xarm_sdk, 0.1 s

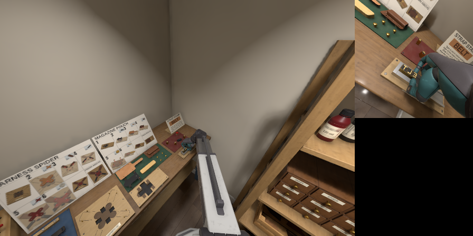R 667 -138 833, -10 2 -99, 84 53 -8, 0, tips 17 33 104, 20 62 105, 7 32 70, -8 29 65, -17 31 56. Base. Camera 38 144 1628, 79 -25 -56, -30 -95 0
arm.set_servo_cartesian([667.0, -138.0, 833.1, -175.4, -4.0, 121.9])
arm.set_gripper_position(0)
arm.move_thumb(17.2, 33.4, 104.4)
arm.move_index(19.8, 62.3, 105.1)
arm.move_middle(6.6, 32.5, 69.9)
arm.move_ring(-8.3, 28.5, 65.0)
arm.move_little(-17.1, 30.7, 56.3)
base.move(0.0, 0.0, 0.0)

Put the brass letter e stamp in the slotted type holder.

arm.set_servo_cartesian([666.8, -138.1, 832.8, -175.4, -4.0, 121.9])
arm.set_gripper_position(46)
arm.move_thumb(16.7, 27.8, 104.4)
arm.move_index(19.3, 67.4, 105.6)
arm.move_middle(6.6, 33.0, 72.4)
arm.move_ring(-8.2, 28.8, 66.4)
arm.move_little(-16.9, 30.8, 58.0)
